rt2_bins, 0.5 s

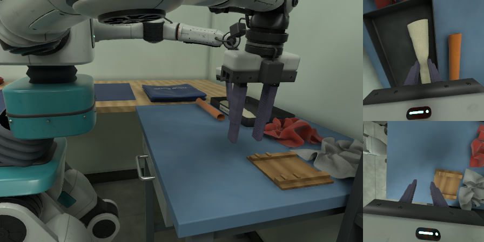R 436 -320 911, 1 14 -99, 100 -5 0, 46. L 665 102 849, 16 -1 -99, -99 5 -16, 28. Base. Camera 163 -715 1087, 30 90 -31, 95 -31 3

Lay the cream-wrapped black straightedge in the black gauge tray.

0 128 128 128 128 128 128 163 130 128 129 128 128 128 162 128 128 128
